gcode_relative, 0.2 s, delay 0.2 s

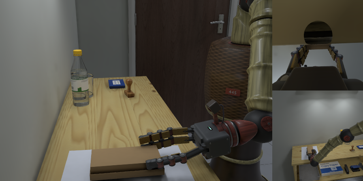R 824 1 41, 69 -70 -18, 71 71 0, 75. Camera 1273 296 371, -76 -57 -31, -60 80 0

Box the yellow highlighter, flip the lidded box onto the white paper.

G91 G1 X2.9 Y3.7 Z-2.0 A0.0 B0.0 C0.0 S71.5
